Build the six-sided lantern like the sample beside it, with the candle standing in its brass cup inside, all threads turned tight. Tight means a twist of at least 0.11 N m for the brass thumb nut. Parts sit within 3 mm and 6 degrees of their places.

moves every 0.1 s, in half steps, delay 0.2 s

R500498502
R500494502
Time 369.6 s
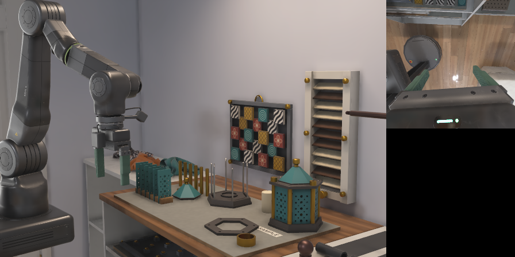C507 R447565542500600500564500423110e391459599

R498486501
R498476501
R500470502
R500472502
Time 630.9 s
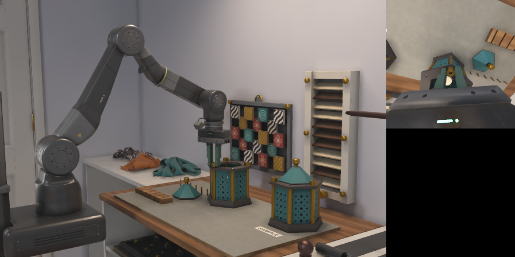C507 R516584673500600500418500557028e443473651

R498498500500492500500
R498496500500452500500
R498496500500412500500
R499498498500394500500
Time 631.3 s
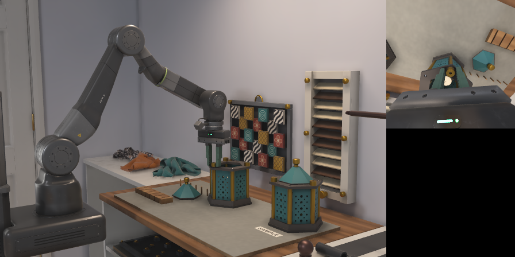C507 R516584673500600500417500556027e443473651

R499498498500390500500
R498498500500388500500
R498498500500388500500
R498498500500388500500
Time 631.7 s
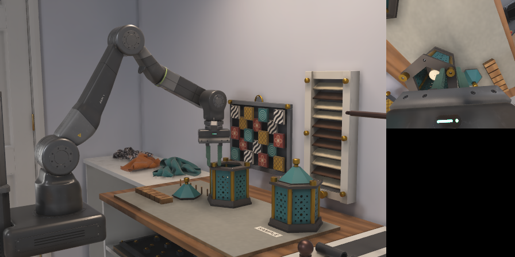C507 R516584673500600500401500484027e443473651

R499498498500390500500
R496498499500390500500
R498498500500388500500
R498498500500388500500
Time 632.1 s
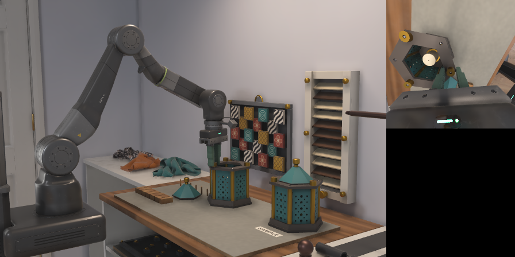C507 R516583673500600500446500416027e443473651

R499498498500390502500
R498498500500390500500
R498498500500390500500
R498498500500388500500
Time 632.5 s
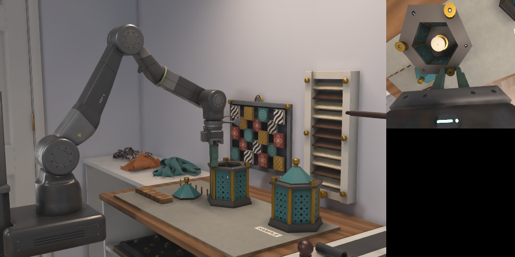C507 R516583673500600500528500404027e443473651

R498500500500388500500
R498500500500390500500
R498498500500390500500
R498498500500388500500
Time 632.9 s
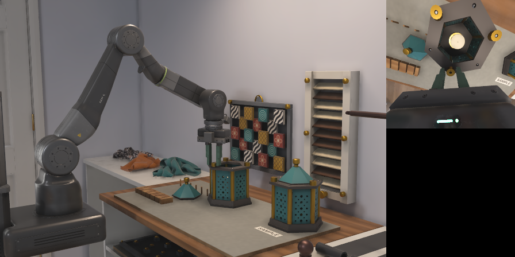C507 R516583673500600500590500457027e443473651

R498498500500388500500
R498498500500390500500
R498498500500390498500
R498500500500388498500
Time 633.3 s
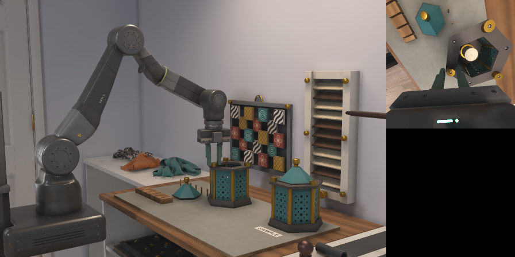C507 R516583673500600500592500539027e443473651

R499500498500388500500
R499498498500390500500
R498498500500398500500
R498498500500436500500
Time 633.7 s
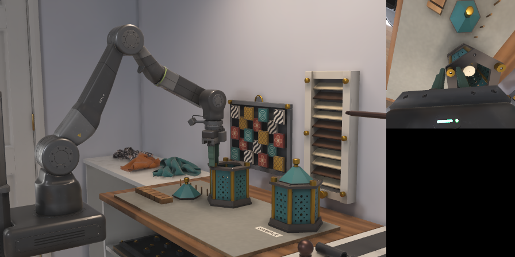C507 R516583673500600500531500595027e443473651

R498498500500478500500
hold
R498500500500500500500
R498500500
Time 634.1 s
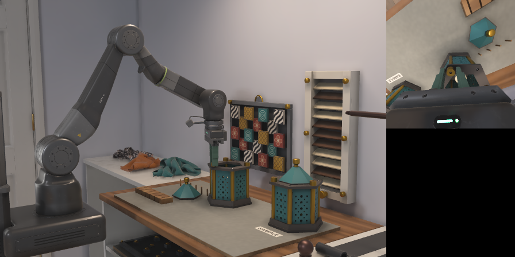C507 R516583673500600500483500598027e443473651

R498498500500500500473
hold
hold
hold
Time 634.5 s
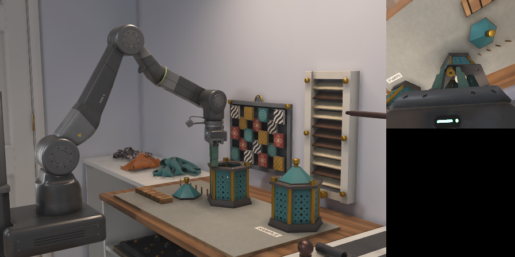C507 R516583673500600500482500598027e443473651

R498500500500508500500
R498500500500548500500
R498500500500588500500
R498500500500606498500
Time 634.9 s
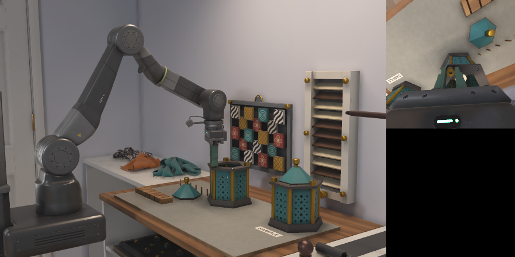C507 R516583673500600500485500599020e443473651

R499500498500610498500
R499500498500612500500
R499500498500612500500
R499500498500612500500
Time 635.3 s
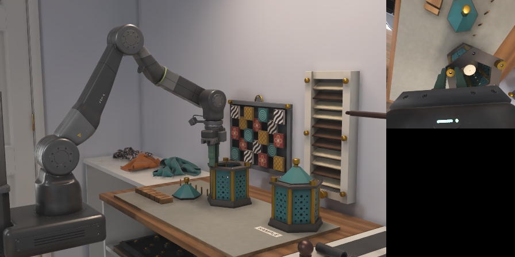C507 R516583673500600500556500583020e442472651

R499500498500610500500
R499500498500610500500
R499500498500612500500
R497500497500612500500
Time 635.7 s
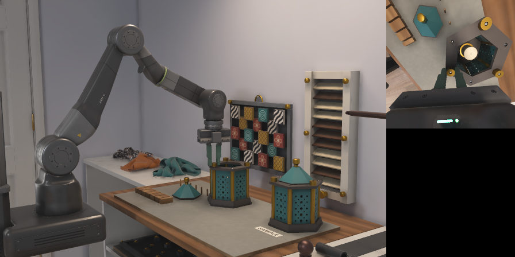C507 R516583673500600500599500513020e443473651

R497498497500610500500
R497500497500610500500
R497500497500612500500
R497498497500612500500
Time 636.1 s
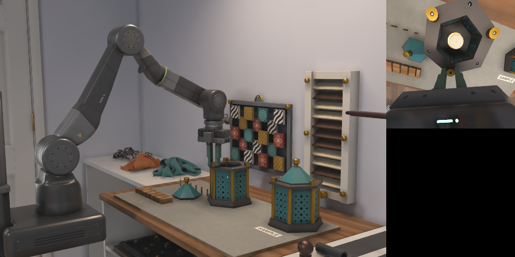C507 R516583673500600500576500435020e443473651

R496498499500612500500
R496498499500612500500
R496498499500610500500
R496498499500610500500
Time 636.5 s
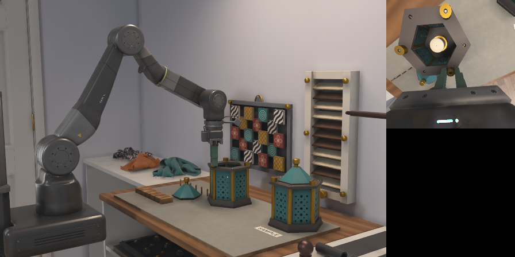C507 R516583673500600500501500400020e443473651

R496498499500612500500
R496498499500612500500
R496498499500610500500
R498498500500610500500
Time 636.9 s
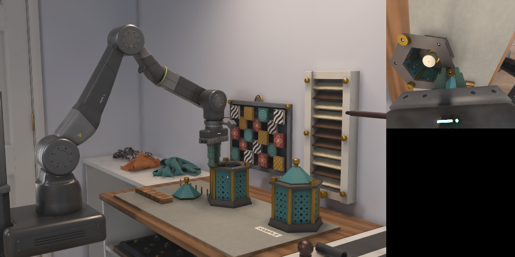C507 R516583673500600500426500433020e443473651

R498498500500612500500
R498498500500612500500
R498498500500602500500
R498498500500564500500
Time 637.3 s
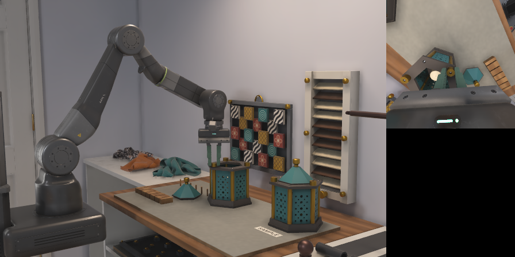C507 R516583673500600500401500511020e443473651

hold
hold
R498498500500500500500
hold
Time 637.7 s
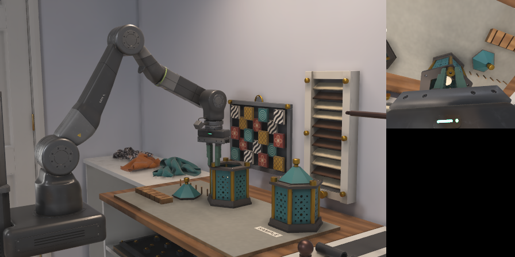C507 R516583673500600500418500557020e443473651

R498498500500500500510
R498498500500500500507
hold
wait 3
R498500500500492500500
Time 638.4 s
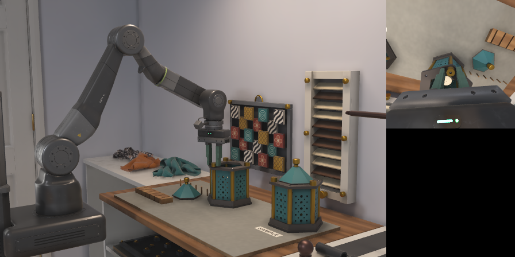C507 R516583673500600500418500557027e443473651

R498500500500454500500
R498498500500412500500
R498498500500392500500
R498498500500390500500
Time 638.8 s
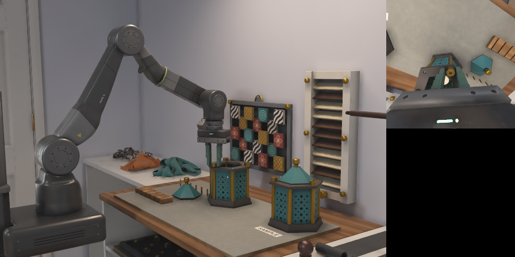C507 R516583673500600500407500536027e443473651

R498500500500390500500
R498498500500388500500
R499498498500388500500
R499498498500390500500
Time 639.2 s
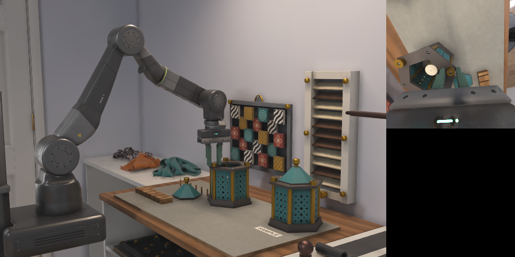C507 R516583673500600500411500454027e443473651

R498500500500390500500
R498498500500388500500
R498498500500388500500
R498498500500390500500
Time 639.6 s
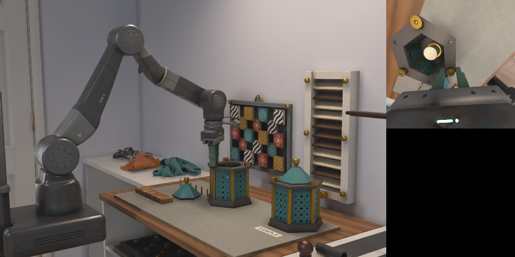C507 R516583673500600500475500403027e443473651

R498500500500390500500
R498500500500388500500
R498498500500388500500
R498498500500390500500
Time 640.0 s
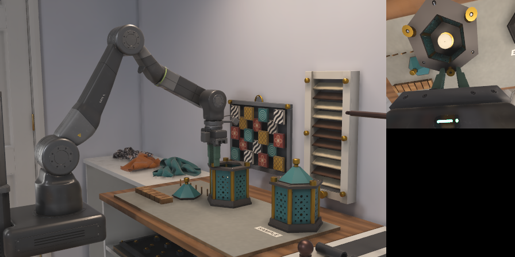C507 R516583673500600500556500417027e443473651

R499498498500390500500
R499498498500388500500
R498498500500388500500
R498498500500390500500
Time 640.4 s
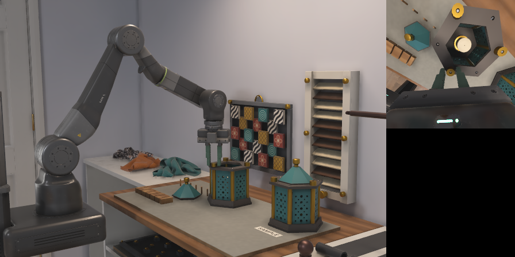C507 R516583673500600500599500487027e443473651

R498500500500390500500
R498500500500388498500
R498498500500388498500
R496498499500390500500
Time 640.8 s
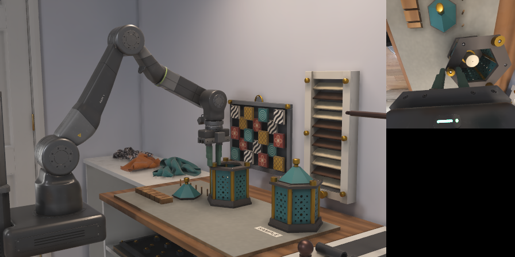C507 R516584673500600500575500566027e443473651

R498498500500390500500
R498498500500396500500
R498498500500436500500
R498500500500478500500
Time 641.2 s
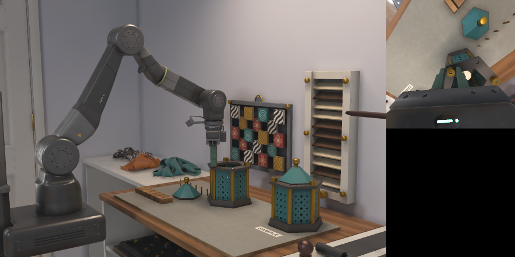C507 R516583673500600500501500600027e443473651

hold
hold
R498498500500500500473
hold
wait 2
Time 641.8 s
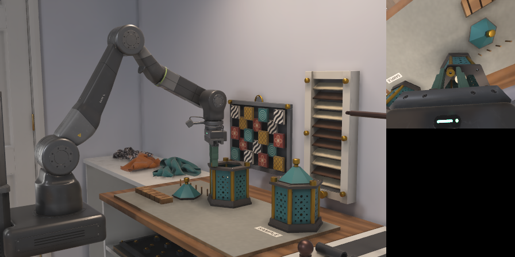C507 R516583673500600500482500598027e443473651

hold
hold
R498498500500508500500
R498498500500548500500
R498498500500590498500
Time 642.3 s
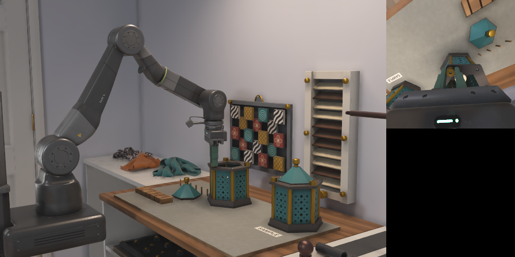C507 R516583673500600500482500598020e443473651

R498498500500608498500
R498498500500610500500
R499498498500610500500
R499498498500610500500
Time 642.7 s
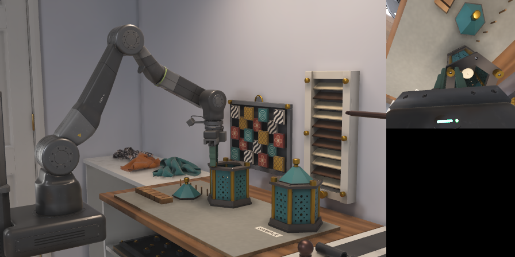C507 R516583673500600500538500593020e443473651

R499498498500612500500
R499498498500612500500
R498498500500610500500
R498498500500610500500
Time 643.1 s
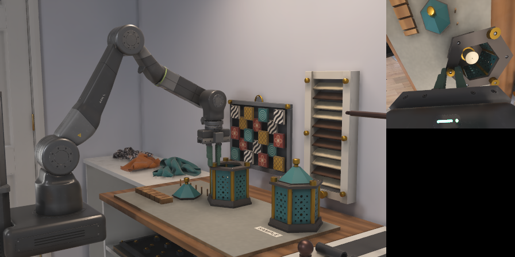C507 R516584673500600500594500533020e443473651

R499498498500612500500
R497498497500612500500
R497498497500612500500
R496498499500610500500
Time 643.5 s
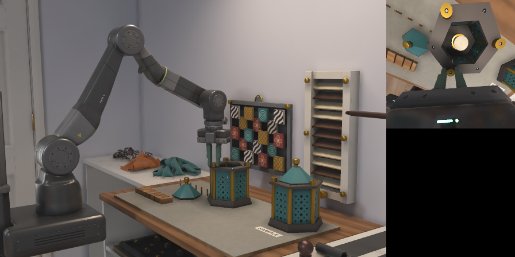C507 R516584673500600500588500452020e443473651

R496498499500610500500
R496498499500612500500
R496498499500612500500
R496498499500610500500
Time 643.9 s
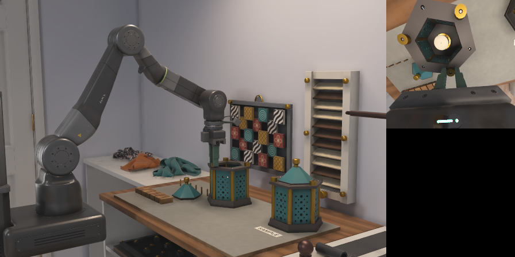C507 R516584673500600500522500402020e443473651

R496498499500610500500
R496498499500612500500
R496498499500612500500
R496498499500610500500
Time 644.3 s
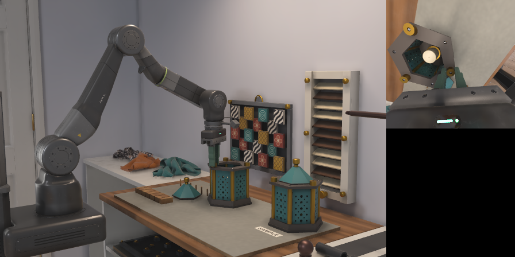C507 R516584673500600500442500419020e443473651

R498498500500610500500
R498498500500612500500
R498498500500612500500
R498498500500604500500
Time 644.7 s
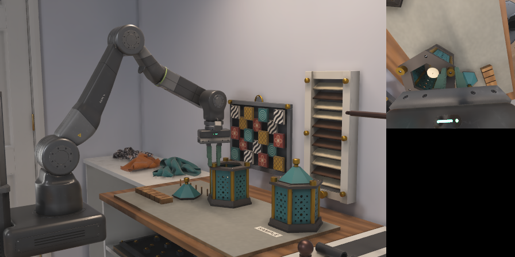C507 R516584673500600500401500490020e443473651

R498498500500564500500
R498498500500522500500
hold
hold
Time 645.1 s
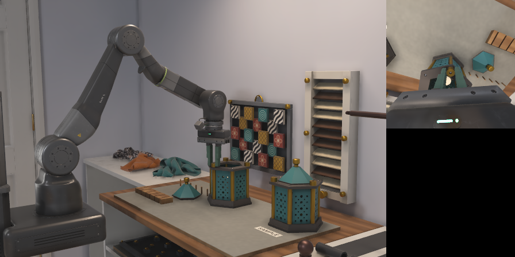C507 R516584673500600500417500556020e443473651

R498498500500500500510
R498498500500500500507
hold
hold
R498498500500492500500
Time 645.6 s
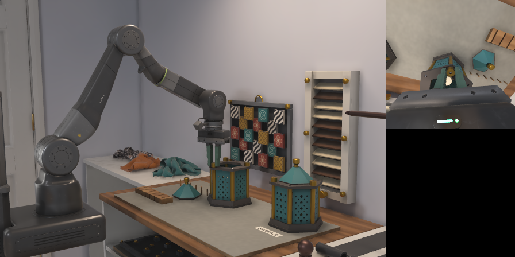C507 R516584673500600500418500558024e443473651

R498498500500452500500
R498498500500410500500
R498500500500394500500
R498500500500390500500
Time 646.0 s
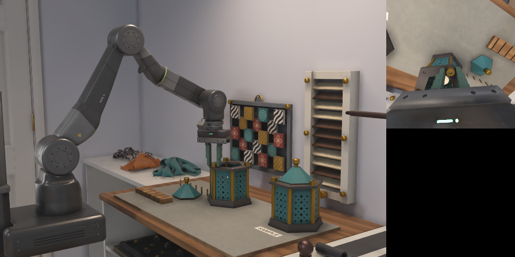C507 R516583673500600500406500535027e443473651

R498498500500388500500
R499498498500388500500
R499498498500390500500
R498498500500390500500
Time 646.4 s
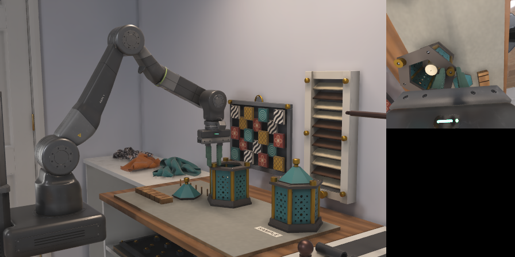C507 R516584673500600500411500454027e443473651

R498498500500388500500
R498498500500388500500
R498500500500390500500
R498500500500390500500
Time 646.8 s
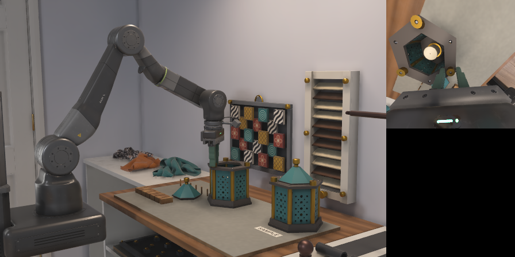C507 R516583673500600500476500403027e443473651

R496498499500390500500
R496498499500388500500
R498498500500388500500
R500500500500390500500
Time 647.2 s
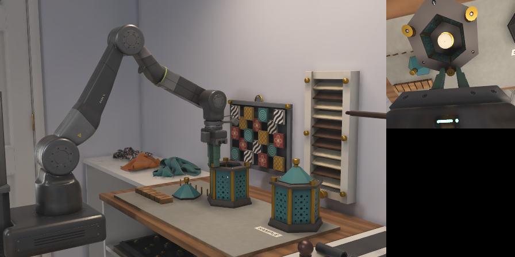C507 R516584673500600500556500417027e443473651

R499500498500390500500
R499498498500388500500
R498498500500388500500
R498498500500390498500
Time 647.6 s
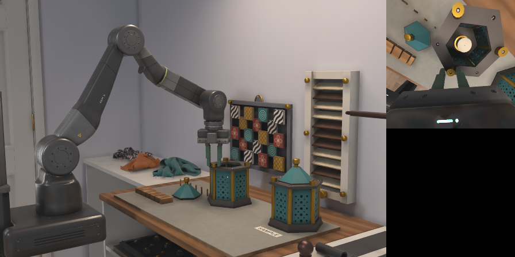C507 R516584673500600500599500487027e443473651

R498498500500390498500
R498498500500388500500
R498498500500388500500
R498498500500390500500
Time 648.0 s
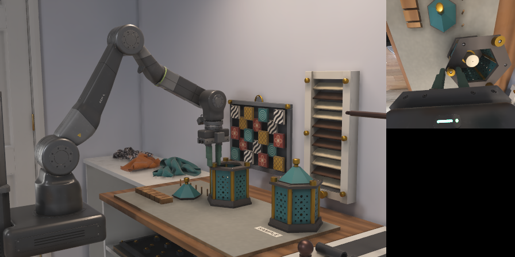C507 R516584673500600500575500566027e443473651

R498498500500390500500
R498500500500396500500
R498500500500436500500
R498498500500478500500
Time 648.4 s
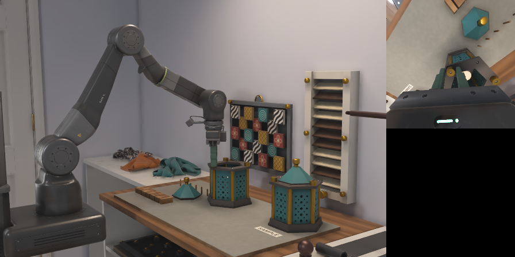C507 R516584673500600500501500600027e443473651

hold
hold
R499498498500500500473
hold
R498500500
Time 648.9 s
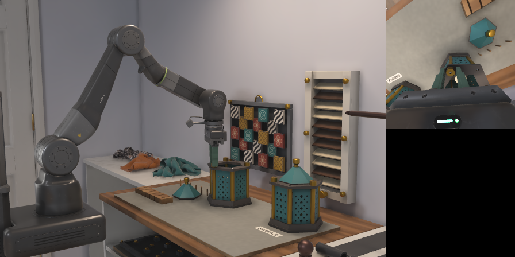C507 R516584673500600500482500598027e443473651

hold
hold
hold
R498500500500508498500
R498500500500548498500
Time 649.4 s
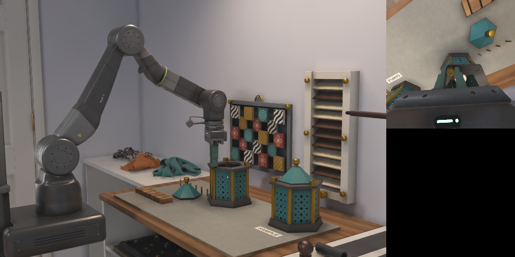C507 R516583673500600500482500598020e443473651

R498500500500590500500
R498500500500608500500
R498500500500610500500
R498500500500610500500
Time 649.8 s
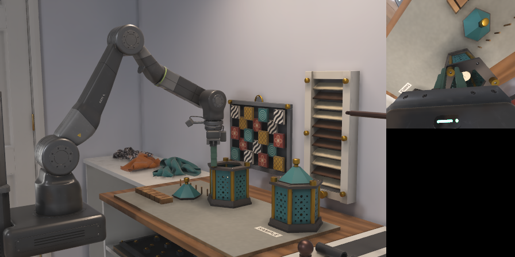C507 R516583673500600500518500598020e443473651

R499500498500610500500
R499500498500612500500
R499500498500612500500
R498500500500612500500
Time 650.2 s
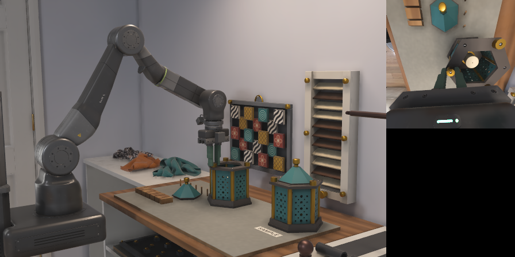C507 R516584673500600500585500553020e443473651

R498500500500610500500
R498500500500610500500
R498500500500612500500
R497500497500612500500
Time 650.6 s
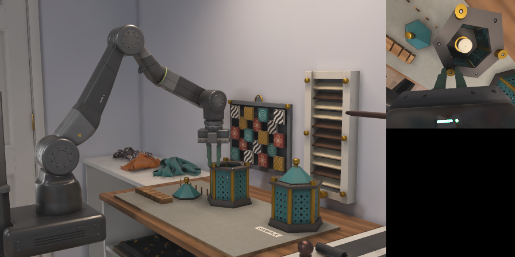C507 R516584673500600500596500471020e443473651

R497500497500610500500
R496500499500610500500
R496500499500612500500
R496500499500612500500
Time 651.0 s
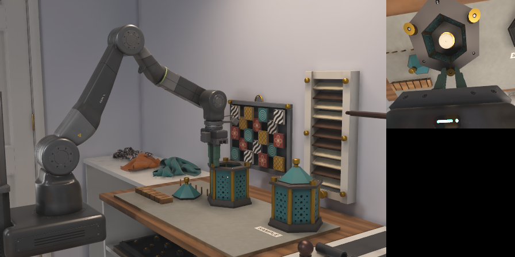C507 R516584673500600500542500409020e443473651

R496500499500610500500
R496500499500610500500
R496500499500612500500
R498500500500612500500
